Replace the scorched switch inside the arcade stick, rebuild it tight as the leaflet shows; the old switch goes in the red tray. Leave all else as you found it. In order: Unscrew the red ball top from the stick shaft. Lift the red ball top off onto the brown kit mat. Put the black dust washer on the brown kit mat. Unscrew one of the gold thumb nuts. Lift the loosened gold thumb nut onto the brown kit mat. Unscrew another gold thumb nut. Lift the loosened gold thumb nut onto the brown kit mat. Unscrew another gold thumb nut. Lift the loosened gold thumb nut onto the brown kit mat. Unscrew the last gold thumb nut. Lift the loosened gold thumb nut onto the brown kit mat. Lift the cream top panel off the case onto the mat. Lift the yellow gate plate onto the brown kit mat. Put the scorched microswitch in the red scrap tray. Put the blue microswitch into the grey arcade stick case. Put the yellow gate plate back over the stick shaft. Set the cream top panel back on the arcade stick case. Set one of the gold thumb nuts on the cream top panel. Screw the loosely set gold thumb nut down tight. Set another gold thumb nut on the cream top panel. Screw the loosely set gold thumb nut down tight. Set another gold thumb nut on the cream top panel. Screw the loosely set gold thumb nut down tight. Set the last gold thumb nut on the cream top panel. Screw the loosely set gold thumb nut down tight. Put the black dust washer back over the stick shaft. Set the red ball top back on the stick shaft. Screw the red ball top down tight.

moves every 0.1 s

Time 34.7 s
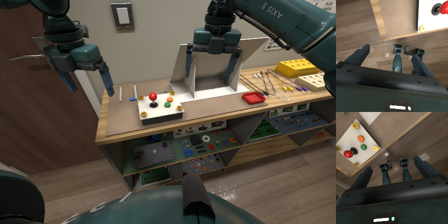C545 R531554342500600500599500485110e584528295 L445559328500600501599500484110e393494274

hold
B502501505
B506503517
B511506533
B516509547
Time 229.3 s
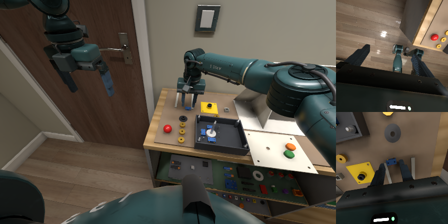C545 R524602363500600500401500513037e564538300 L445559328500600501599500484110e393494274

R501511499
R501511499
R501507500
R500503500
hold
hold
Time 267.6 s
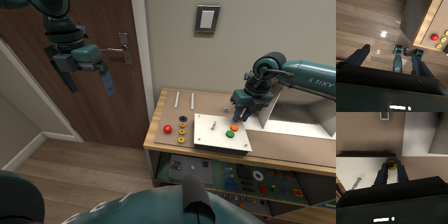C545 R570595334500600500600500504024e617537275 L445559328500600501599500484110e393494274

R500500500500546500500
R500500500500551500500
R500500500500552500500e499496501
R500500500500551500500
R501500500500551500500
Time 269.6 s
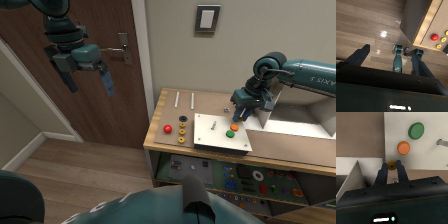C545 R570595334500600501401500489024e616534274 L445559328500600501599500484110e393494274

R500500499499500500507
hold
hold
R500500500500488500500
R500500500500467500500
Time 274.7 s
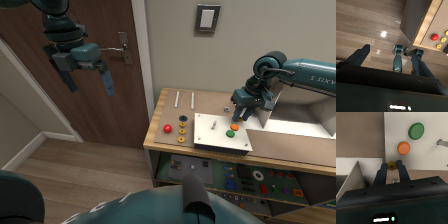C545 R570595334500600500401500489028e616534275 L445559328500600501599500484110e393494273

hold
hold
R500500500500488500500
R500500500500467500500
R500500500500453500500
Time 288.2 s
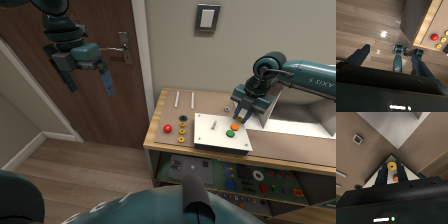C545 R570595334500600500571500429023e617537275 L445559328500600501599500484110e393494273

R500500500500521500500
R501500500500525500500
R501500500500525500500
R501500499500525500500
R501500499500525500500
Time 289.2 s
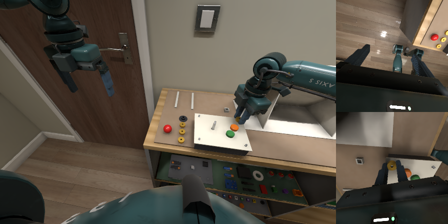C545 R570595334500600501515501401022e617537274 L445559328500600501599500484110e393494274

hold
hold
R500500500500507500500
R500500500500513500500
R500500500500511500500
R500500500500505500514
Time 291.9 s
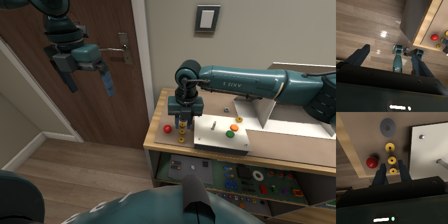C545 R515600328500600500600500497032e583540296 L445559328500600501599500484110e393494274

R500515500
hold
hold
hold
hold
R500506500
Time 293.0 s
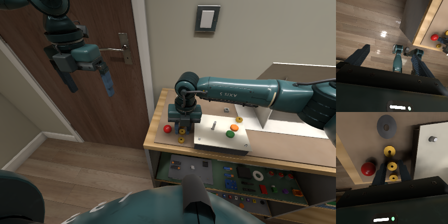C545 R515607328500600500600500497032e583544296 L445559328500600501599500484110e393494274

R500500500500500500488
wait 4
R500500500500500500495
hold
hold
R500489500
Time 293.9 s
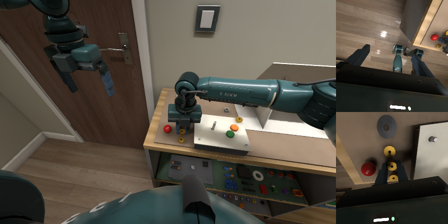C545 R515607328500600500600500497023e583544296 L445559328500600501599500484110e393494274

R500477500
R501468499
R502465498500499500500
R510469489500493500500
R519475477500487500500e525484489
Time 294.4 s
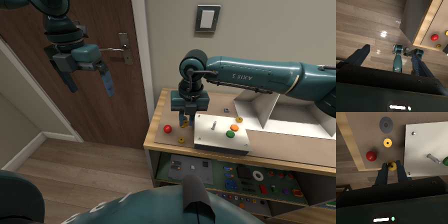C545 R518590324500600500600500504023e586536295 L445559328500600501599500484110e393494274

R526487470500483500500
R527499468499481500500
R520509476499486500500
R511514487499493500500
R504510495499497500500
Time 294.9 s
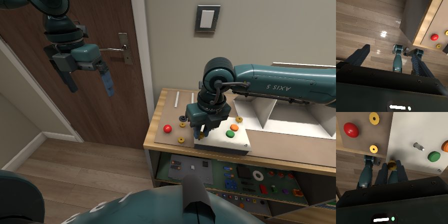C545 R528592312500600500596500528023e600536289 L445559328500600501599500484110e393494274

hold
hold
hold
R499502500
R499504500
R499505501
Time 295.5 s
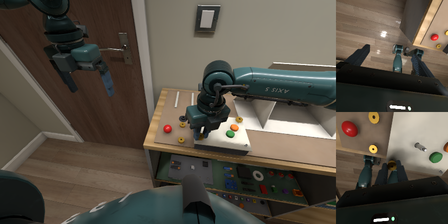C545 R528593312500600500596500528023e600537289 L445559328500600501599500484110e393494274

R500505501
R500504500
R500504500
hold
R500500500
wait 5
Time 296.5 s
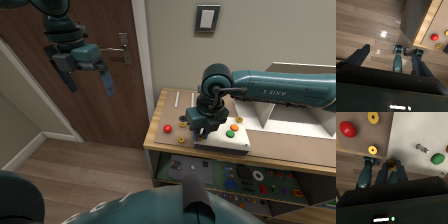C545 R528595312500600500596500528023e600538289 L445559328500600501599500484110e393494274

R500500500500521500500
R500500500500543499500
R500500500500551499500
R500500500500551500500
R500500500500551500500
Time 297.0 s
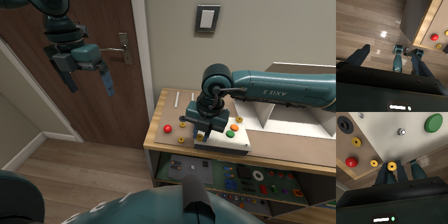C545 R528595312500600500591500459023e600538289 L445559328500600501599500484110e393494274

R500500500500551499500
R500500500500551499500e500495500
R500500500500552499500
R500500500500552499500
R499500500500551500500
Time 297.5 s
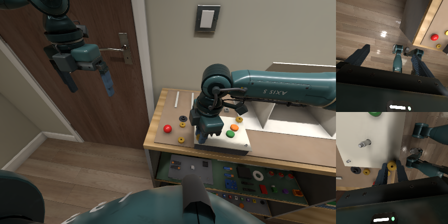C545 R528595312500600500506500400023e600537289 L445559328500600501599500484110e393494274

R499500500500551500500
R499500500500551500500
R500500500500551500500
R500500500500552500500e499496500
R500500500500552499500
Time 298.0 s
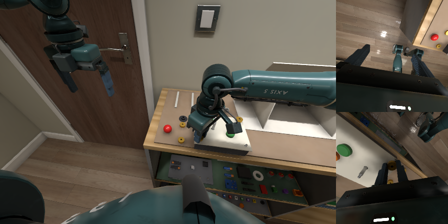C545 R528595312500600500420500439023e600536289 L445559328500600501599500484110e393494274

R500500500500551499500
R500500500500551500500
R500500500500551500500
R500500500500551499500
R500500500500552499500e500496500
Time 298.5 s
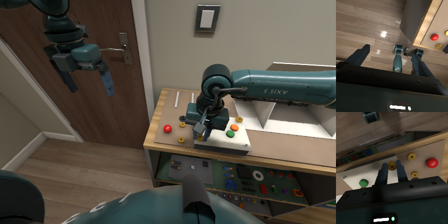C545 R528595312500600500405500532023e600535289 L445559328500600501599500484110e393494274

R500500500500552499500
R500500500500551499500
R500500500500551499500
R500500500500548499500e500496500
R500500500500530500500
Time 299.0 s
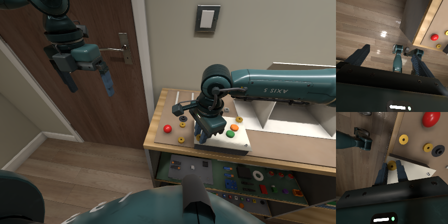C545 R528595312500600500463500593023e599534289 L445559328500600501599500484110e393494274

hold
hold
R500500500499500500500
hold
hold
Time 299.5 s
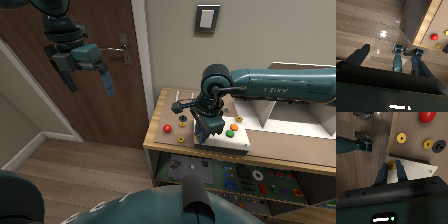C545 R528595312500600500471500596023e599534289 L445559328500600501599500484110e393494274

R500500500500500500514
R500500500500500500509
hold
hold
R500500500500497500500
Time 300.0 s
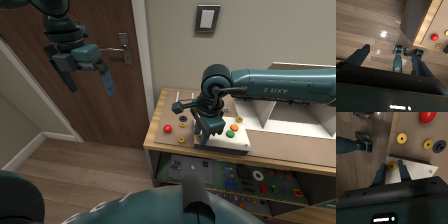C545 R528595312500600500471500596032e599534289 L445559328500600501599500484110e393494274

R500500500500478500500
R500500500500458500500
R500500500500449501500
R500500500500447501500
R500500500500447500500e500498500
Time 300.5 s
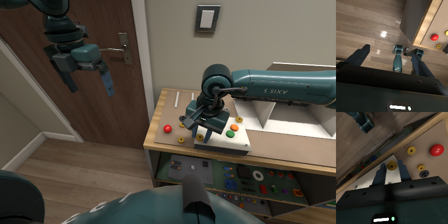C545 R528595312500600500410500543032e600535289 L445559328500600501599500484110e393494274

R500500500500448500500
R500500500500448500500
R500500500500447501500
R500500500500447501500
R500500500500448500500
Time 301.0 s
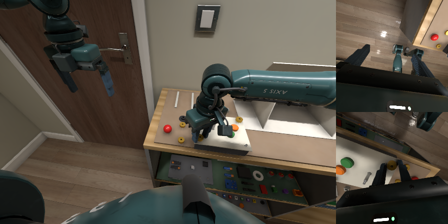C545 R528595312500600500415500447032e599536289 L445559328500600501599500484110e393494274

R500500500500448500500
R500500500500447501500
R500500500500447501500e502499499
R500500500500448501500
R500500500500447500500
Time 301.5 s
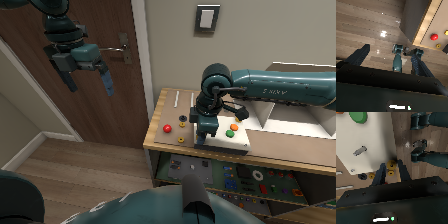C545 R528595312500600500490500401032e600536289 L445559328500600501599500484110e393494274

R500501500500447500500
R500500500500448501500
R500500500500448501500
R500500500501447500500e500499500
R500500500500447500500
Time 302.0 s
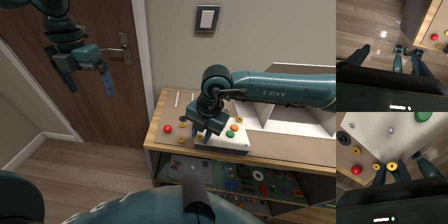C545 R528595312500600500585500447032e600538289 L445559328500600501599500484110e393494274

R500500500500448500500
R500500500500448501500
R500500500500447500500
R500500500500447500500
R500500500500447500500
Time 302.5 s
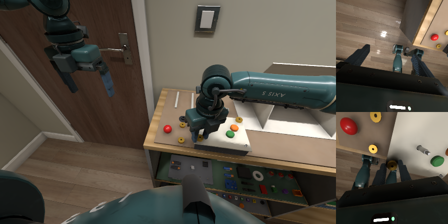C545 R528595312500600500590500543032e600539289 L445559328500600501599500484110e393494274

R500500500500451500500e500498500
R500500500500470500500
R500500500500490500500
hold
R500500500500500500488
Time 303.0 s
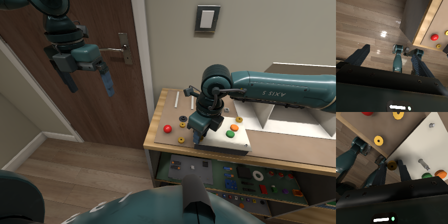C545 R528595312500600500569500573030e600538289 L445559328500600501599500484110e393494274

hold
hold
hold
R500500500500504500500
R500500500500523500494
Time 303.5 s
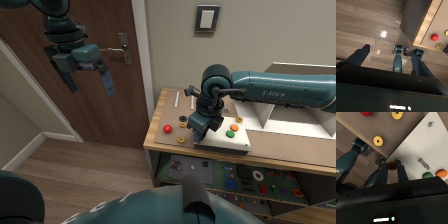C545 R528595312500600500574500568024e600538289 L445559328500600501599500484110e393494274

R500500500500542500500
R500500500500551500500
R500500500500553500500
R500500500500552500500e499495500
R500500500500552500500
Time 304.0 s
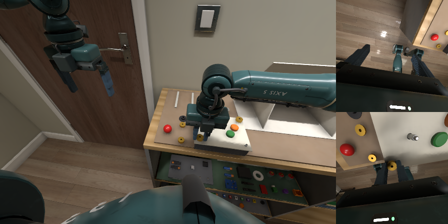C545 R528594312500600500598500478024e600537289 L445559328500600501599500484110e393494274

R500500500500553500500
R500500500499553499500
R499500500499553499500
R499500500500553500500
R499500500500552500500
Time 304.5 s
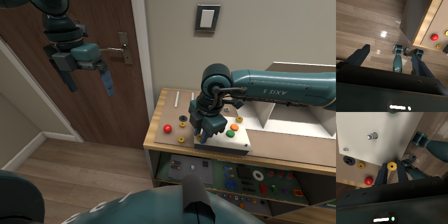C545 R528595312500600500533500406024e599537289 L445559328500600501599500484110e393494273

R500500500500552500500
R500500500500553500500
R499500500500553499500e498496501
R499500500500553499500
R499500500500553500500
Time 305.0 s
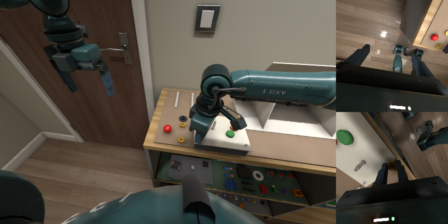C545 R528595312500600500446500416024e599536289 L445559328500600501599500484110e393494274

R500500500500552500500
R500500500500552500500
R500500500500553500500
R499500500500553499500e500494500
R500500500500553499500
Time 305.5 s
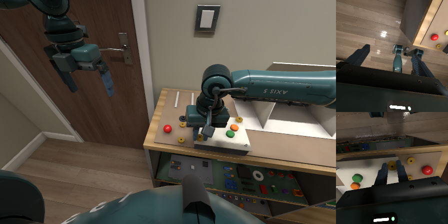C545 R528595312500600500400500500024e599535289 L445559328500600501599500484110e393494274

R500500500500553499500
R500500500500552499500
R500500500500552499500
R500500500500553500500
R500500500500549500500
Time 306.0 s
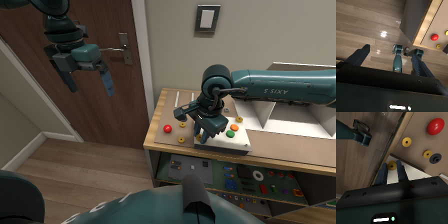C545 R528595312500600500447500585024e600534289 L445559328500600501599500484110e393494274

R500500500500530500500
R500500500500511500500
hold
hold
R500500500500500500515
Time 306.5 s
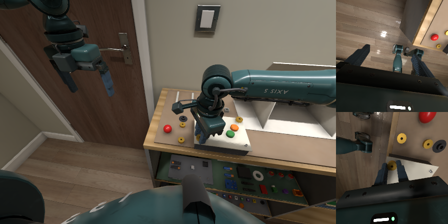C545 R528595312500600500472500596024e600534289 L445559328500600501599500484110e393494274

R500500500500500500508
hold
hold
R500500500500496500500
R500500500500477500500
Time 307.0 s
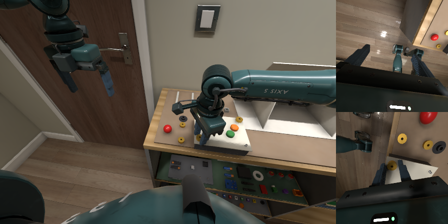C545 R528595312500600500465500594032e600534289 L445559328500600501599500484110e393494274

R500500500500458500500e500499500
R500500500500449500500
R500500500500447500500
R500500500500447500500
R500500500500448500500
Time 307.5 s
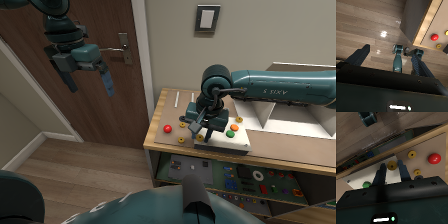C545 R528595312500600500403500524032e599535289 L445559328500600501599500484110e393494274

R500500500500448501500
R500500500500447501500
R500500500500447500500e500498500
R500500500500448500500
R500500500500448500500
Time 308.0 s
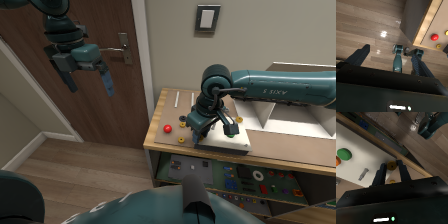C545 R528595312500600500421500439032e599536289 L445559328500600501599500484110e393494274

R500500500500447500500
R500500500500447501500
R500500500500448501500
R500500500500448500500
R500500500500447500500e500498500
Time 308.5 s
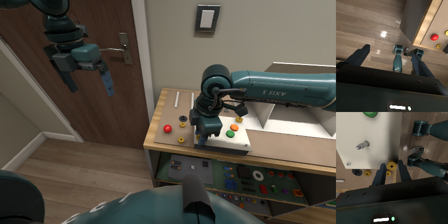C545 R528595312500600500510500400032e599537289 L445559328500600501599500484110e393494274

R500500500500447501500
R500500500500448501500
R500500500500448500500
R500500500500447500500
R500500500500447500500
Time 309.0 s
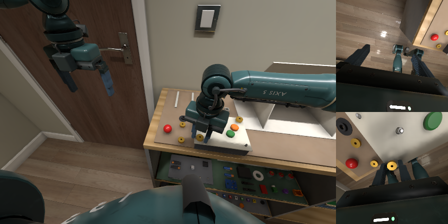C545 R528595312500600500593500464032e600538289 L445559328500600501599500484110e393494273

R500500500500447500500
R500500500500448500500e500497500
R500500500500448501500
R500500500500447501500
R500500500500451500500
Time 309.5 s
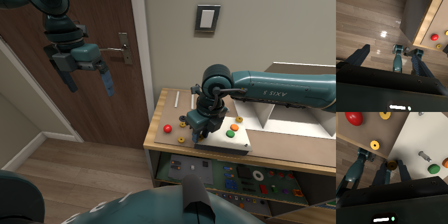C545 R528595312500600500580500559032e600538289 L445559328500600501599500484110e393494274

R500500500500470500500
R500500500500490500500
hold
R500500500500500500488
hold
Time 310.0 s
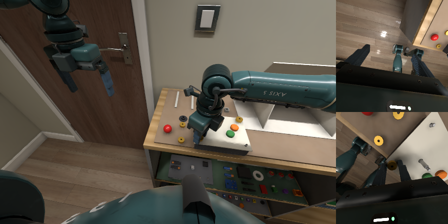C545 R528595312500600500569500573026e600538289 L445559328500600501599500484110e393494274

hold
hold
R500500500500504500500
R500500500500522500494
R500500500500542500500
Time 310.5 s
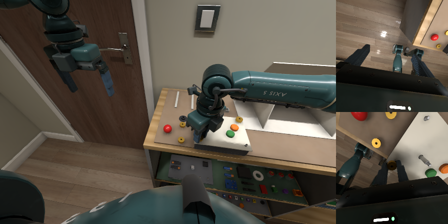C545 R528595312500600500584500555024e600538289 L445559328500600501599500484110e393494274

R500500500500551499500
R500500500500553499500e498497501
R500500500500553500500
R500500500500552500500
R500500500500552500500
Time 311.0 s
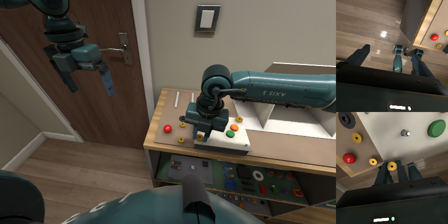C545 R528595312500600500591500459024e600538289 L445559328500600501599500484110e393494274

R500500500500553500500
R500500500500553500500e499495500
R500500500500553500500
R500500500500553499500
R500500500499552499500
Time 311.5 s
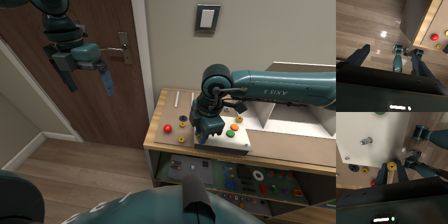C545 R528595312500600500513500401024e600536289 L445559328500600501599500484110e393494273

R500500500499552500500
R500500500500553500500
R500500500500553500500
R500500500500553499500
R500500500500553499500e500495500
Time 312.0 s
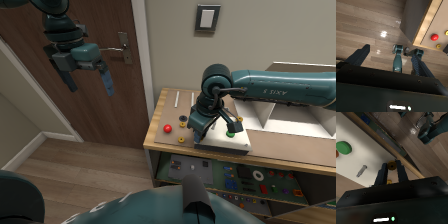C545 R528595312500600500430500428024e600536289 L445559328500600501599500484110e393494273

R500500500500552500500
R500500500500552500500
R500500500500553499500
R500500500500553499500
R500500500500553500500
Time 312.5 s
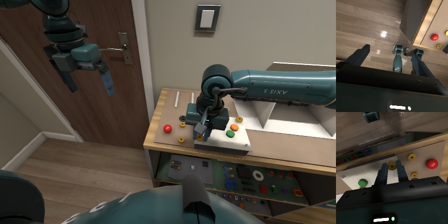C545 R528595312500600500402500520024e600535289 L445559328500600501599500484110e393494274

R500500500500553500500
R500500500500553499500e500495500
R500500500500552499500
R500500500500548500500
R500500500499530500500
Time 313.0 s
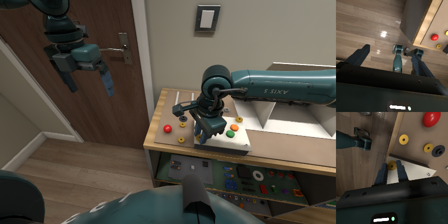C545 R528595312500600500467500595024e599534289 L445559328500600501599500484110e393494274

R500500500499511500500
hold
hold
R500500500500500500514
R500500500500500500508
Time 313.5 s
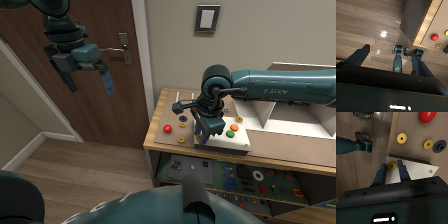C545 R528595312500600500472500596034e599534289 L445559328500600501599500484110e393494274

hold
hold
R500500499500496500500
R500500499500477500500
R500500500500458500500
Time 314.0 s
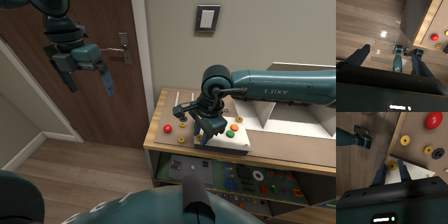C545 R528595312500600500450500586032e600534289 L445559328500600501599500484110e393494274

R500500501500450500500
R500500500500448500500
R500500500500447501500e499498500
R500500500500447501500
R500500500500447500500
